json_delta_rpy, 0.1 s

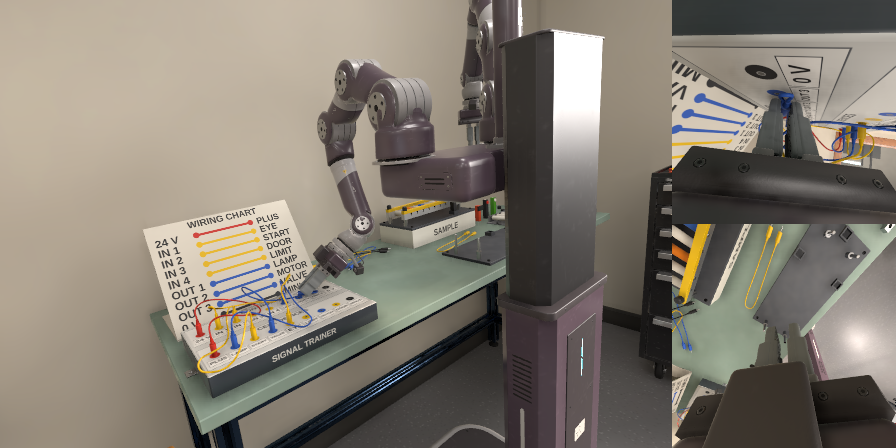R 300 -399 1179, 1 0 -100, -70 -71 0, 13. L 308 330 884, 25 74 -62, -95 31 0, 10. Base. Camera -482 729 1240, 82 -54 -22, -57 -82 -12

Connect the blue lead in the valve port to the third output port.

{"left": {"position": {"x": 0.0, "y": 0.0, "z": 7.1}, "grip": 0.00}}
